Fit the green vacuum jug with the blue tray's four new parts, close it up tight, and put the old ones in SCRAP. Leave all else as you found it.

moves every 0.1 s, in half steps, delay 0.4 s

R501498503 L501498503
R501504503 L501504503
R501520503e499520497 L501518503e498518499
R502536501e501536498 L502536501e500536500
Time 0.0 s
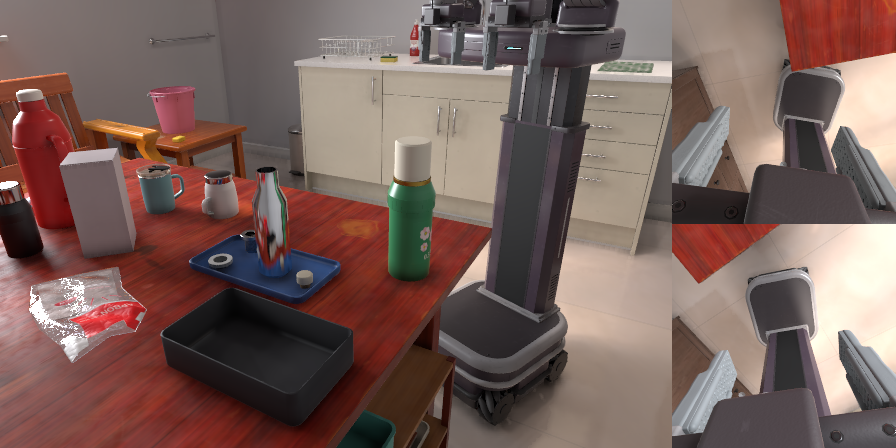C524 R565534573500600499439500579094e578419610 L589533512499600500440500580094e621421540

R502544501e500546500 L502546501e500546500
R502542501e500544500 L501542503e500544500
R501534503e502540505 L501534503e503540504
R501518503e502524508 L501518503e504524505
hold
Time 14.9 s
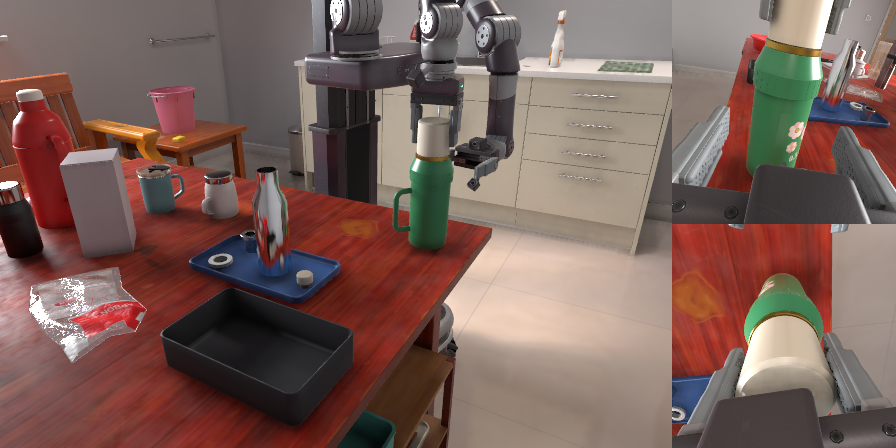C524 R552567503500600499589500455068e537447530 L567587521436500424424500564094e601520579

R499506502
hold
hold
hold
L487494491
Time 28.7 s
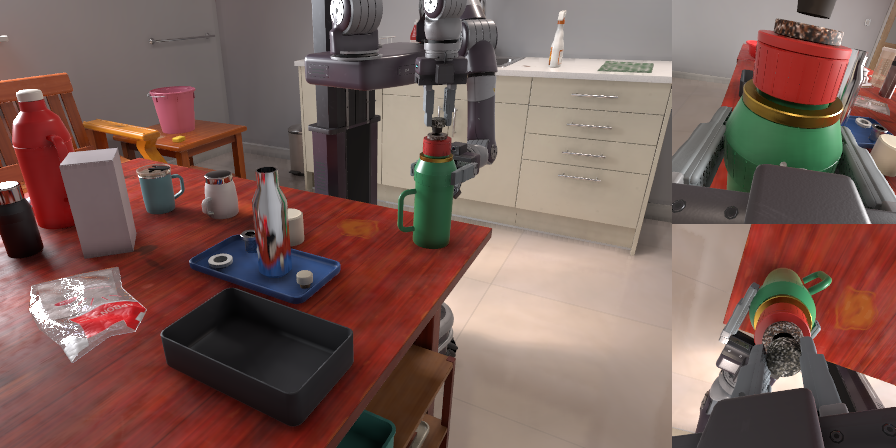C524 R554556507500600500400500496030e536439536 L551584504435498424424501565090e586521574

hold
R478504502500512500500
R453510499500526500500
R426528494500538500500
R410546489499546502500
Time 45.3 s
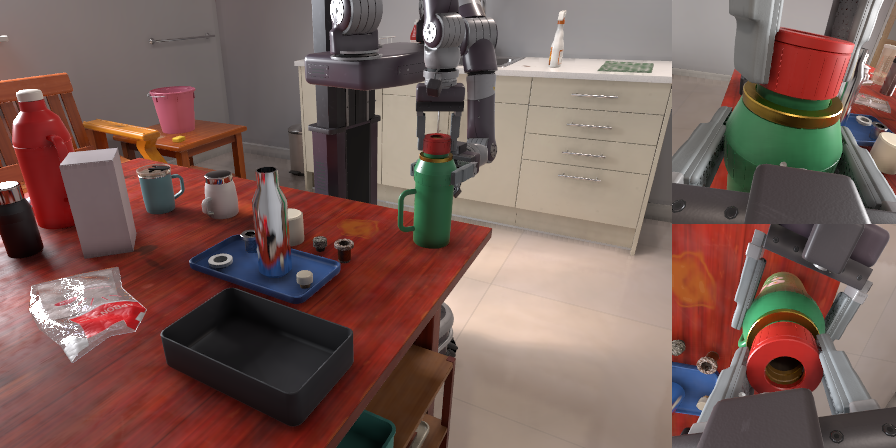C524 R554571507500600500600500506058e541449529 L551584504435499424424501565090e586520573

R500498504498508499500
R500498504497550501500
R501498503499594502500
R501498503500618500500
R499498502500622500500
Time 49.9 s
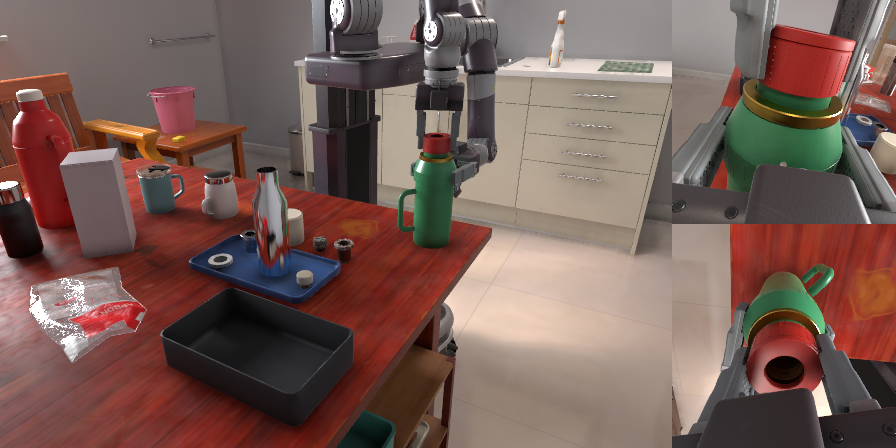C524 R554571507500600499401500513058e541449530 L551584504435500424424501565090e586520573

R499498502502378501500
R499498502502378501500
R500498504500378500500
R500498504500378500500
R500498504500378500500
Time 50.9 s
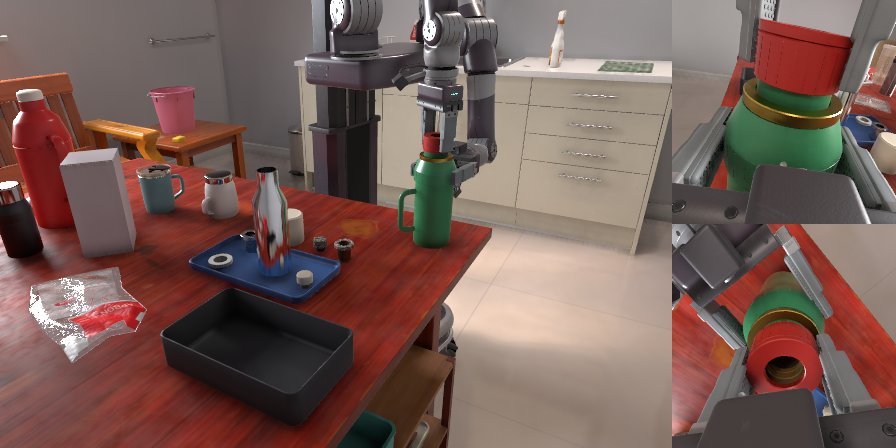C524 R554570507501600500552499415058e540448530 L551584505435499424424501565090e586520573

R501498503500408500500
R499498502500438500511
R498498504500468500500
hold
hold
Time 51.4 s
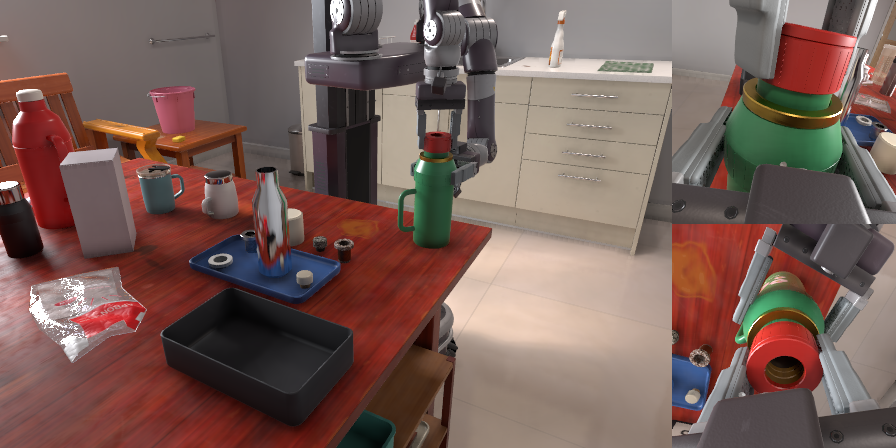C524 R554570507500600500599500511058e540449530 L551584504435499424424501565090e586520573

R501498503498510499500
R501498503497550501500
R501498503499592502500
R501498503500614500500
R499498502500618500500
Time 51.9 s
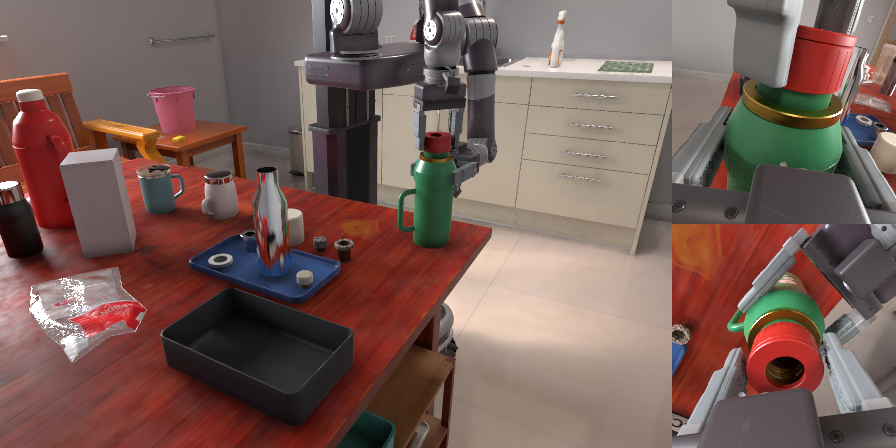C524 R554570507500600500597500525069e540449530 L551584504435500424424501565090e586520573

R498498504500618500500
R500498504499618502500
R501498503499618502500
R501498503500614500500
R499498502500590500500
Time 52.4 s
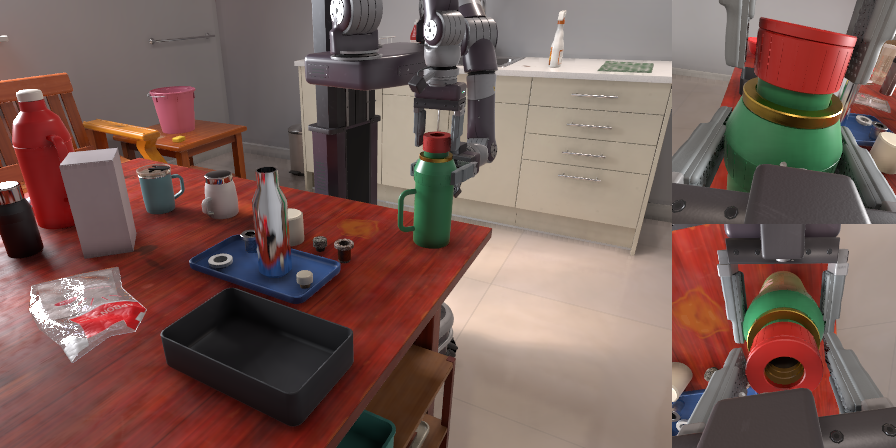C524 R554570507500600500581500441069e540449531 L551584504435500424424501565090e586520573

R499498502500560500480
R499498502500530500500
R501498503500510500500
hold
R501498503500492500500
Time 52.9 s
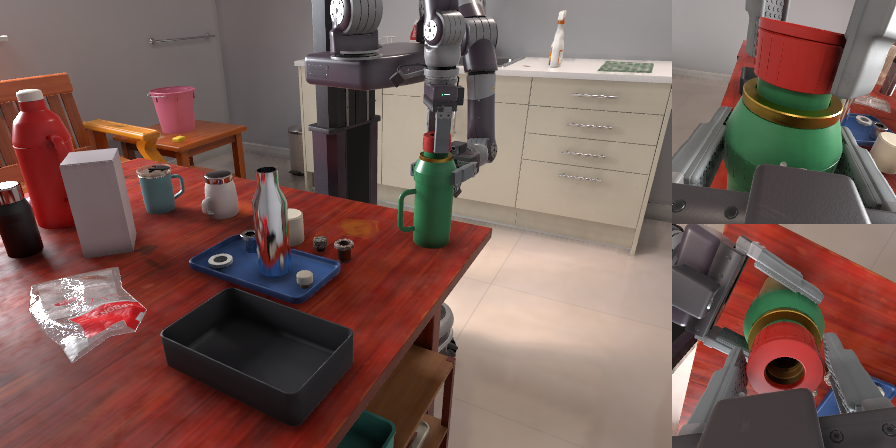C524 R554570507500600500499500400066e540449531 L551584504435500424424501565090e586520573

R501498503500454500500
R501498503500414500500
R500496504500394500500
R498496504501390498500
R499496502501390498500
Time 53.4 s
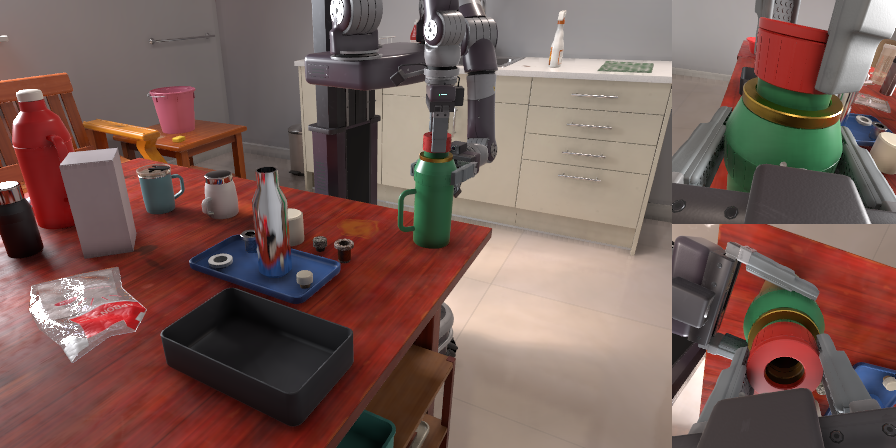C524 R554570507500600500497500400058e540449531 L551584504435500424424500565090e586520573

R501496503500390500500
R500494504500386500500
R500490504500386500500
R499490502501402498500
R500488504501422498500
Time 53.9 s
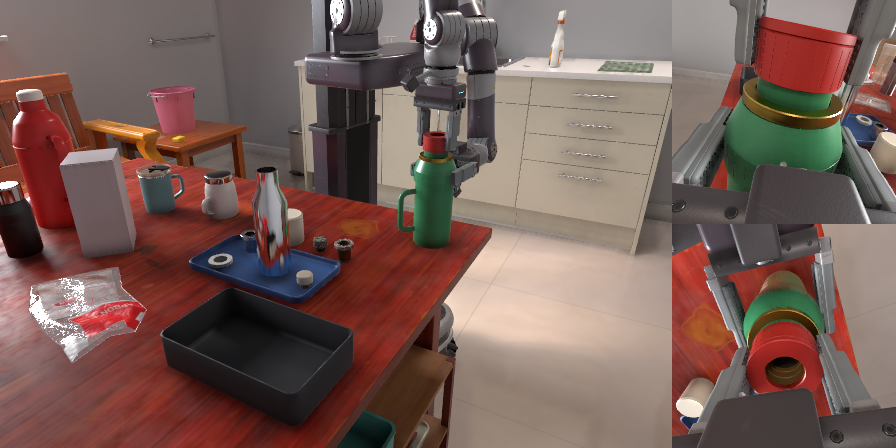C524 R554570507500600500581500441058e540448531 L551584504435500424424501565090e586520573

R500492504500456500500
hold
hold
hold
R499478502 L499498502500500500510
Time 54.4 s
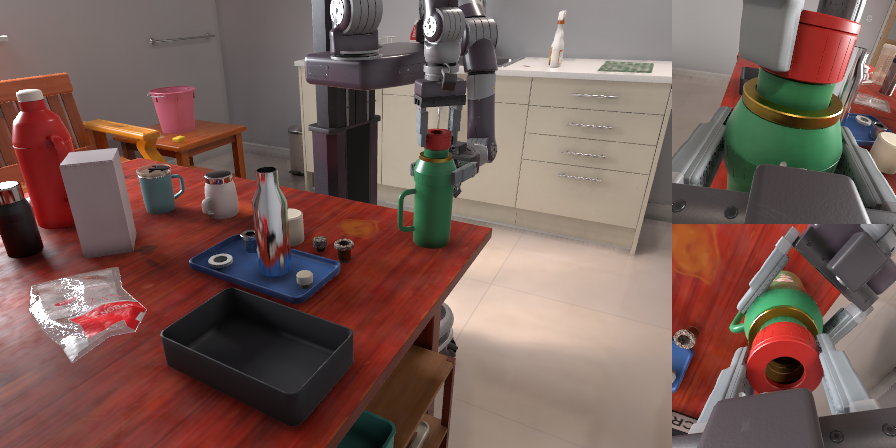C524 R554568507500600500597500523058e539447532 L551584505435500424424501565090e586520573

R496456503
R487450502500508500500
R475458500500518500500 L499500502501500498500
R453480499500536500500 L496512498506500494500
R431502496500554500500 L494526494512500491500
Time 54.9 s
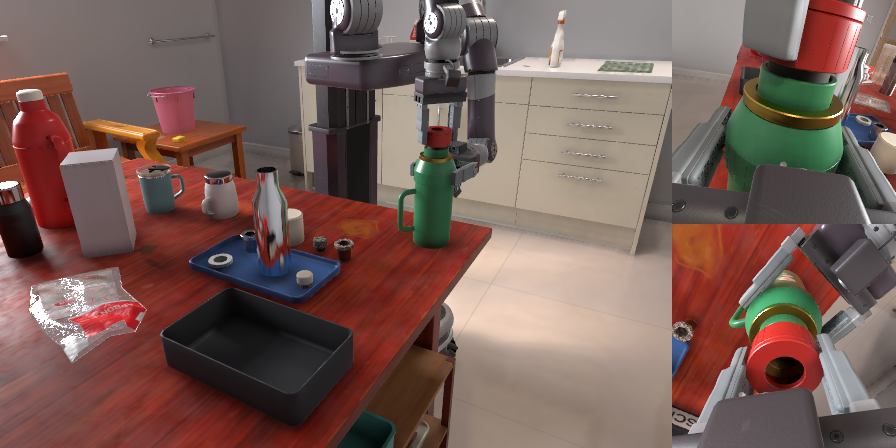C524 R554564507500600500597500525058e538444534 L551584504435500424424500565094e586520573

R411524499501570503500 L492536493516500488500
R398538503501582503500 L490540492517500486500
R391550511499588502500e447526455 L492536493514500487500
R392558518499590502500e443534450 L494530494513500489500
R393564521501592503500e435544448 L496518498
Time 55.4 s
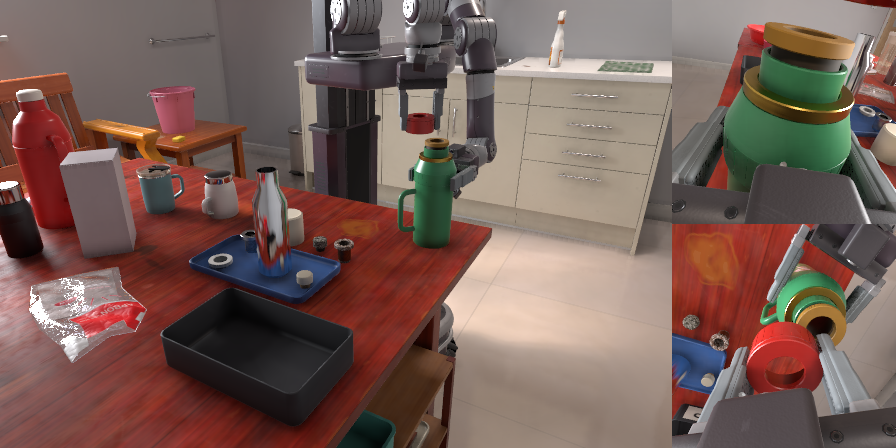C524 R542560506501600500600499493058e531441536 L550588503435507424424500565094e586520573

R394564522500590504500e426552457
R397564530498592504500 L501498503
R398564535499594502500e405558466
R403562540500594500500e395560474
R404564546499594502500
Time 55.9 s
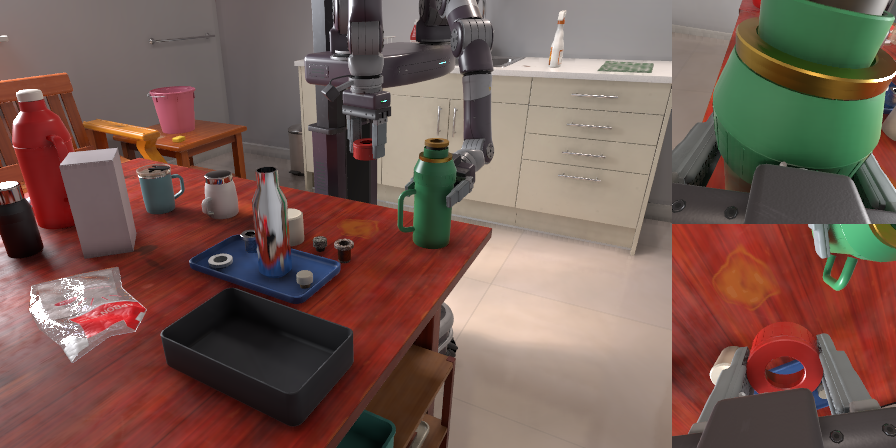C524 R511577509501600501557500418058e511451523 L548596501437520425424500565094e584521572

R406566551499596502500
R410564556501596503500
R417564559501592503500
R425568562501588503500
R433570559501578503500
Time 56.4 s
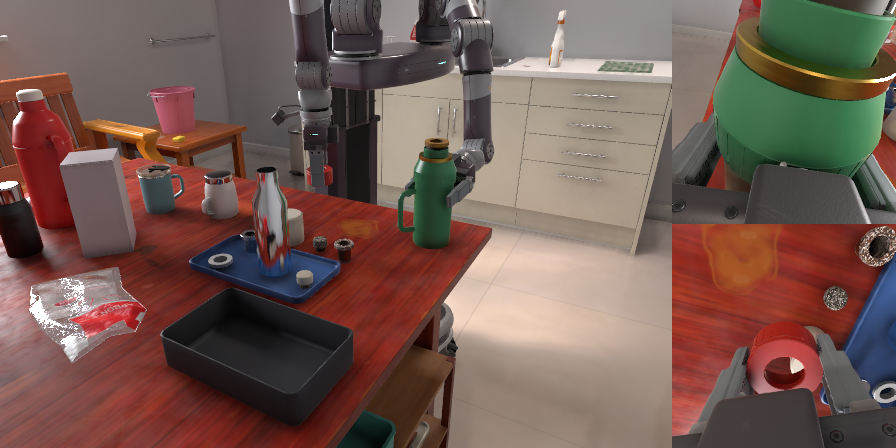C524 R487593519501600500483500401058e489464518 L548596501437520425424500565094e584521572

R443572553501568503500
R464570537501546503500
R482564520501522503500
R493550508501508503500
R499532502
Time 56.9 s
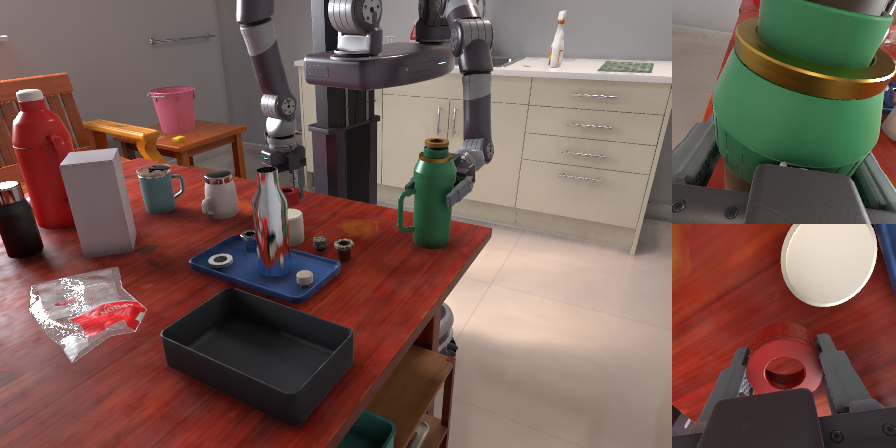C524 R467611534501600500419501442058e463482528 L548596501437520425424500565094e584521572

R502516501
R502504501498500499519
hold
R501498503500500500500
hold
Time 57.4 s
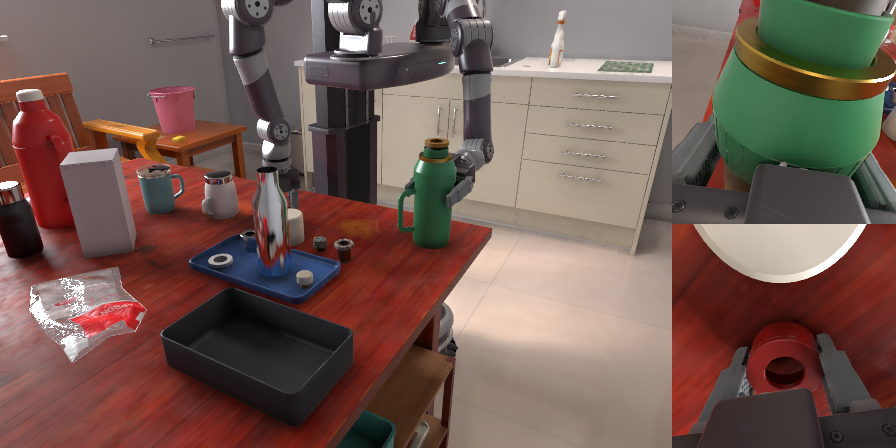C524 R463625537500600500410500456058e456497533 L548596501437520425424500565094e584521572

hold
hold
hold
hold
R500498500
hold
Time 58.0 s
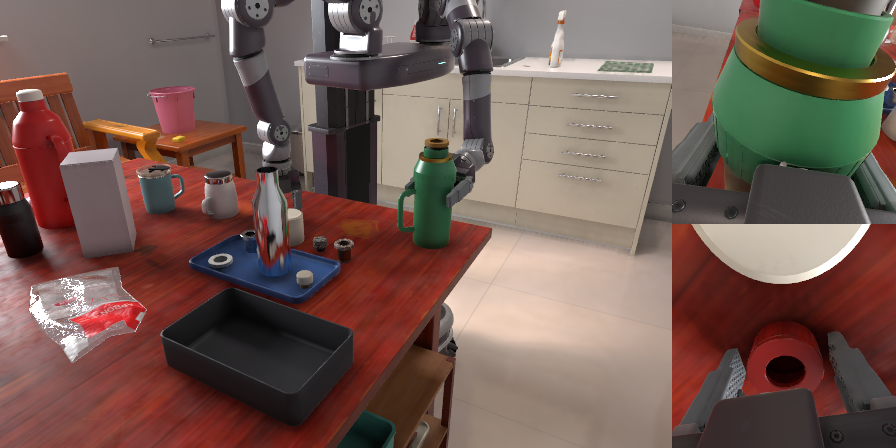C524 R463625538500600500410500456077e456498533 L548596501437520425424500565094e584521572

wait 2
R502476501 L499498502501498498500
R502452501500500500493
R505436498
R513432493 L502498501500500500479
R532432474500494500500 L502498501
R554434456500490500500
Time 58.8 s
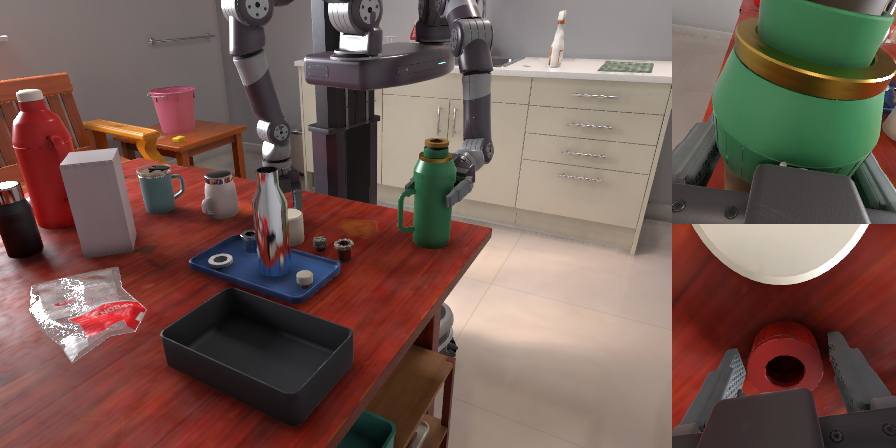C524 R463623537500600500410500456077e456497533 L548596501437521425423500564094e584521572

R575434443500486500500
R588434436500486500500
R594432437498486499500
R598432442499486497500
R600430450499488497500
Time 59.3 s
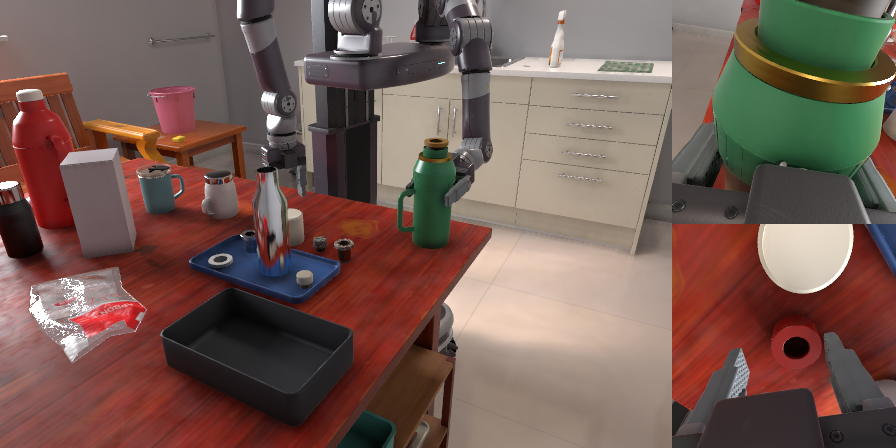C524 R471604530499600500412500452070e471476524 L548596501437521425423500564087e583520572

R603430454499488497500
R604430461500490500500
R606430469500490500500
R607434479500492500500
R616438484500492500500
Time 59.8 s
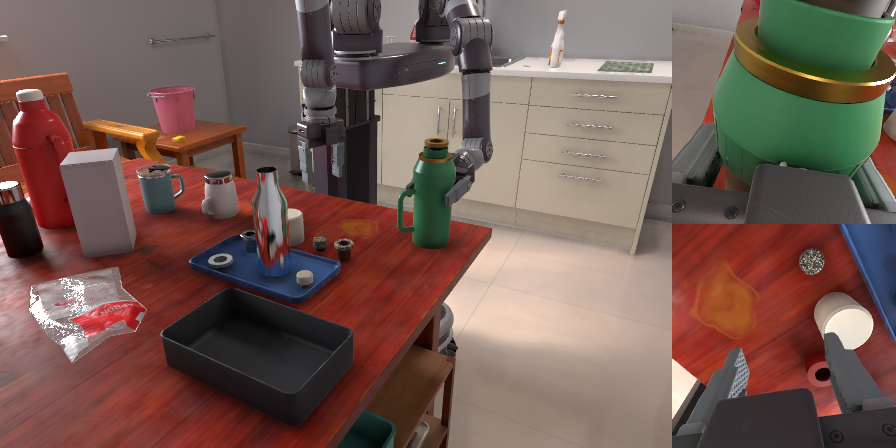C524 R497586515499600500419500442070e501458519 L548596501437521425423500564087e583520572

R619444490501494498500
R623452497499494497500
R618464501
R607474504
R583482507501498498500
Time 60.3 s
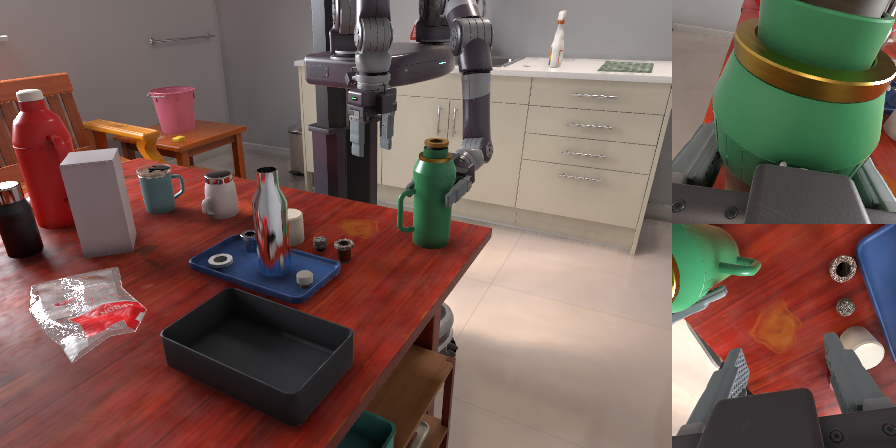C524 R523571507499600500423499436070e521446526 L548596501437521425423500564087e583520572

R557488508
R529492505
hold
hold
hold
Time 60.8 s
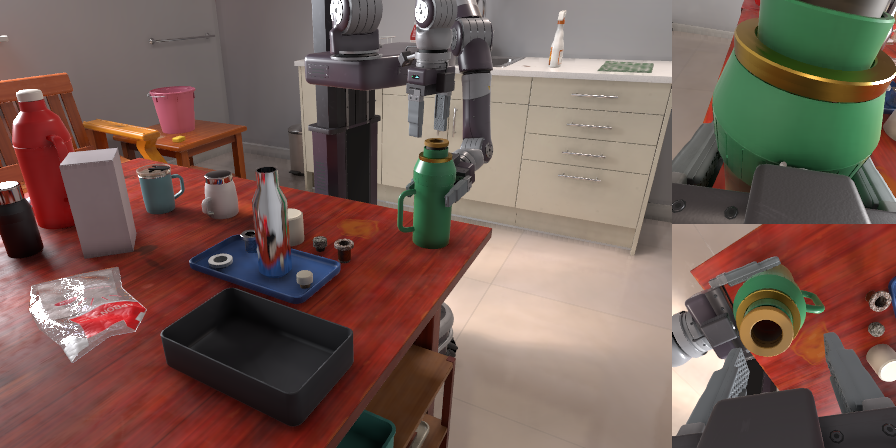C524 R551562507499600499425499434070e536442534 L548596501437521425423500564087e583520572

R500518500501498498500
R502536496
R502538496
R500530500
R498516504
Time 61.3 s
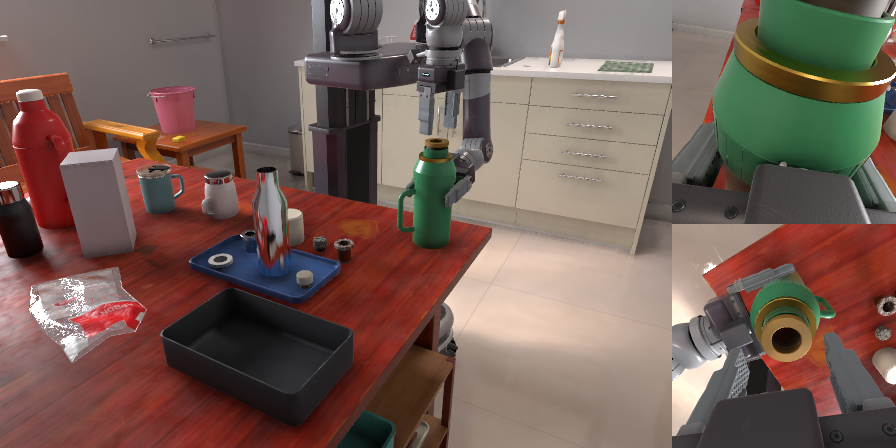C524 R554561507500600500425500434070e538442535 L548596501437521425423500564087e583520572

hold
hold
R501498503498500499477
hold
hold
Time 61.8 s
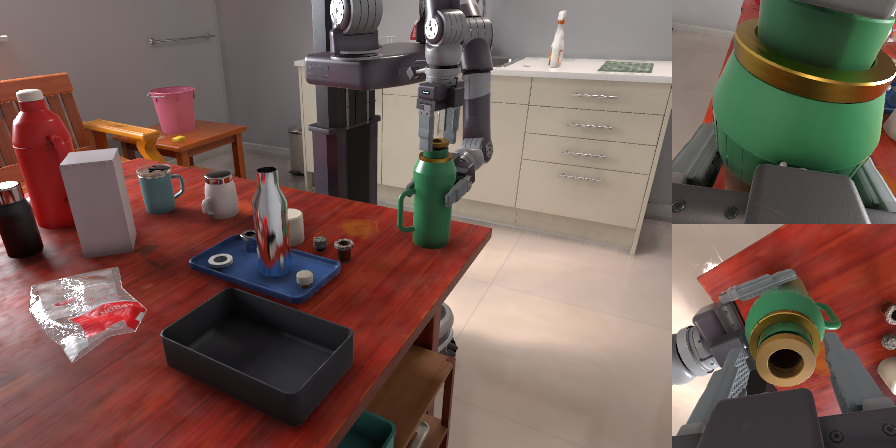C524 R555570506500600500426500433070e540448530 L548596501437521425423500564087e583520572

hold
hold
R498498504500500500496
hold
hold
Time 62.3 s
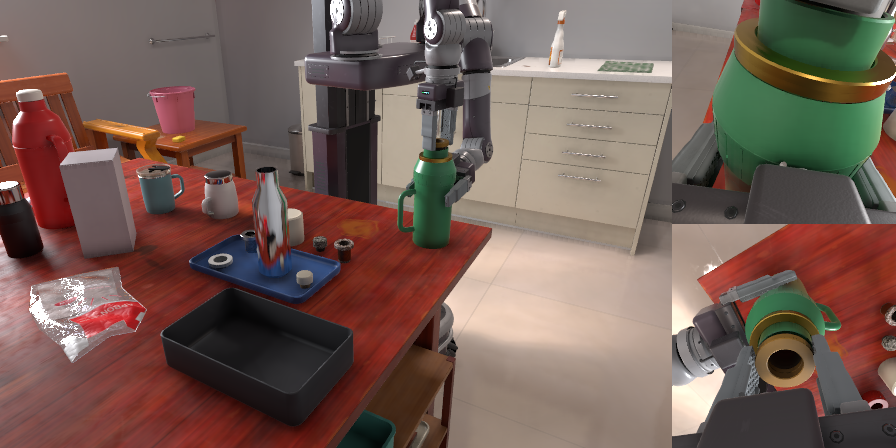C524 R555570506501600500426500433049e540448530 L548596501437521425423500564087e583520572

R501498503
R501494503
R499476502
R496456503500504500500
R486458501500516500500
R470474502502530501500
R450492500502550501500
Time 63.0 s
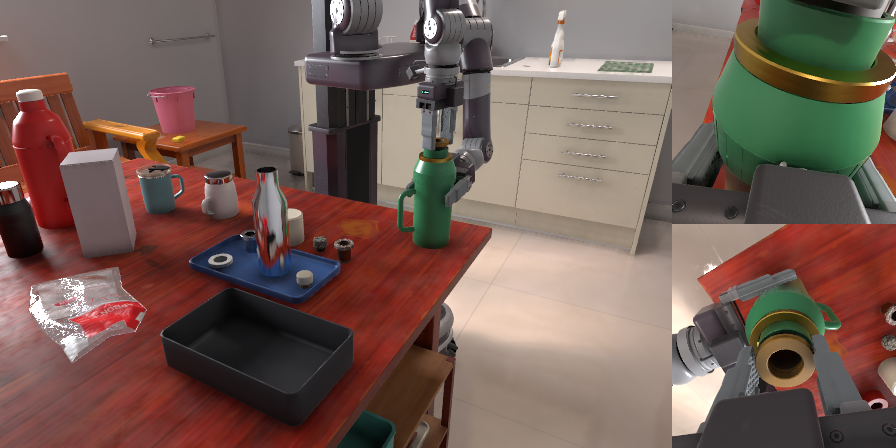C524 R554569506501600500426500433049e540448530 L548596501437521425423500564087e583520572

R434506500500566500500
R427520501499578502500e467504473 Le501500498
R429532500499580502500
R429558500499576502500
R429584500499570502500
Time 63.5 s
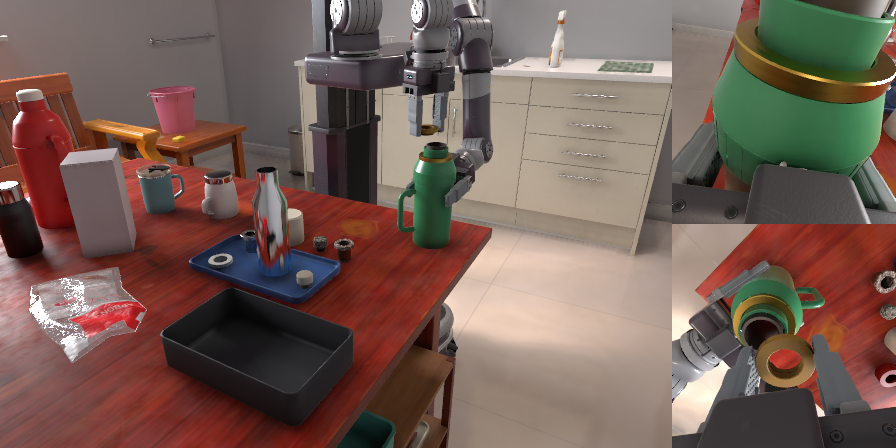C524 R546562506501600501410501457049e534442533 L548596501437521425423500564087e583520572

R435602498499564502500
R441612500499560502500
R443616500499560502500
R443616503498560499500
R445616504498558499500
